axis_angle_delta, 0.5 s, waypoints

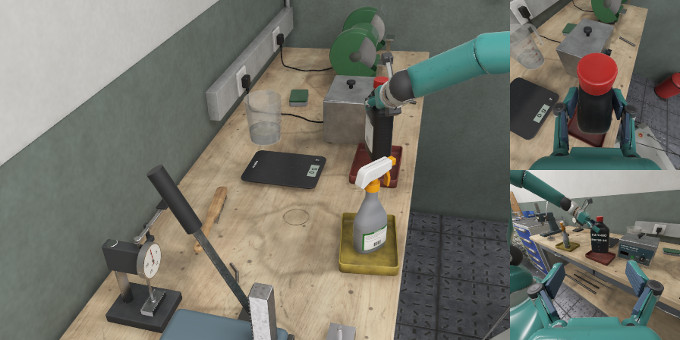R 417 -70 262, 15 99 -7, 99 -15 0, 96. L 501 343 210, 75 -33 -57, -41 -91 0, 56. Camera -501 1176 832, 77 -35 -53, -45 -89 -8

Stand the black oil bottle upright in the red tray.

right position: -0.1 0.0 0.0; rotation: -0.03 -0.54 0.84 0.1
left position: 0.1 -0.1 -1.1; rotation: -0.22 -0.79 -0.57 0.2; gripper: 5.3
